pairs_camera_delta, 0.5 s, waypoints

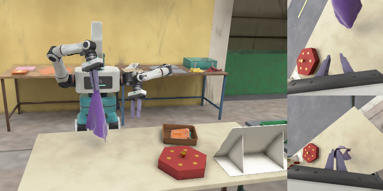R -269 -36 1470, 17 98 -14, -83 22 51, 9. L -54 133 1660, -7 95 -30, -73 16 67, 39. Base. Camera 1606, 4 -95 -30

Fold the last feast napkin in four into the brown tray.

R: position x=+7 y=+1 z=-6 rotation rx=+1.7 ry=+11.8 rz=-1.2 grip=-4 | L: position x=-55 y=+1 z=-11 rotation rx=-13.2 ry=-13.0 rz=+6.2 grip=+3 | base forward=+0 left=+0 turn_left=+0.0
